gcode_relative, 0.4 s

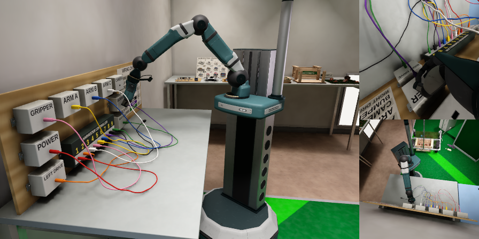R 531 -394 167, -4 -72 -69, 66 50 -56, 0, tips 17 40 107, 19 51 107, 6 43 74. Base. Camera 1203 758 491, -65 -69 -31, -73 69 -1

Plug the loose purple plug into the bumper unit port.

G91 G1 X1.4 Y1.7 Z-1.7 A0.0 B-0.1 C0.3 S0.0
M100 (thumb) 1.6 9.1 -7.1
M100 (index) 2.2 -8.4 -6.5
M100 (middle) 0.1 -0.2 -6.0
M100 (base) -0.1 0.0 0.0
